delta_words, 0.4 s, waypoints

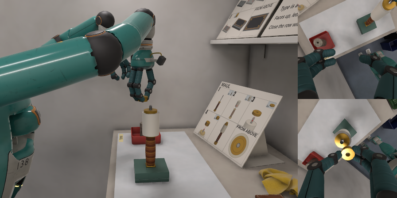R -19 161 849, -1 100 0, -59 0 -81, 21, tips 0 -20 145, 12 18 146, -12 18 146. L -105 132 1045, 27 95 -13, -38 -1 -93, 50, tips 0 34 131, 12 -33 132, -12 -33 132. Base. Camera 1247, 0 20 98, 100 0 0

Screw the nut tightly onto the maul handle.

R right 18 down 5 tipaway 0 close 15t500521491i500484494m500483493 L right 0 open 1t500500500i500499500m500500500 B500500500
